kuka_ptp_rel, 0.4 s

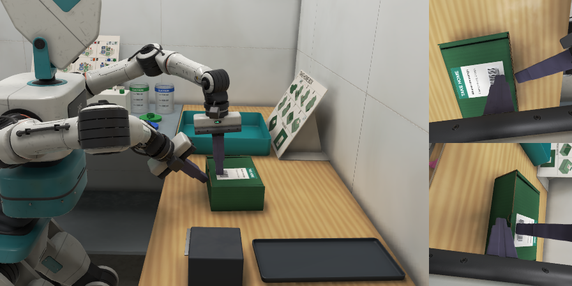R joints 112 37 -116 129 -137 48 16, 489 -21 61, 62 44 -65, 72 0 69, 0. L joints 114 -1 -111 61 -62 82 -33, 537 -22 85, 7 0 -100, -100 -1 -7, 0. Torso joints 238. Camera 431 -1148 564, 7 94 -33, 100 -7 3

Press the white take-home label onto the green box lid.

R: PTP_REL {A1 7.02, A2 2.84, A3 1.52, A4 2.40, A5 13.38, A6 -0.52, A7 -5.70}
R: GRIP(0.2)
L: PTP_REL {A1 3.13, A2 1.13, A3 2.14, A4 -3.19, A5 1.63, A6 5.61, A7 -3.24}
L: GRIP(40.0)
